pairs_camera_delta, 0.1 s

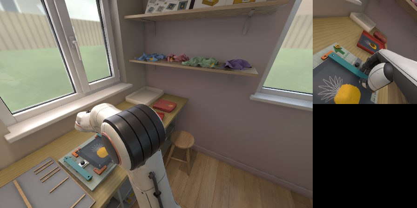R -275 243 784, -2 87 49, 47 -42 77, 19, tips 21 46 176, 33 87 178, 8 86 178, -15 61 79, -31 60 72. Base. Camera 1452, 0 -87 -49

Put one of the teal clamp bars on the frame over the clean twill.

position x=+0 y=+2 z=+2 rotation rx=-1.5 ry=-0.3 rz=+0.6 grip=-14 thumb thumb_x=+2 thumb_y=+29 thumb_z=-10 index index_x=-2 index_y=-15 index_z=-5 middle middle_x=-1 middle_y=-15 middle_z=-6 ring ring_x=+0 ring_y=+1 ring_z=+0 little little_x=+1 little_y=+0 little_z=+0 | base forward=+0 left=+0 turn_left=+0.0
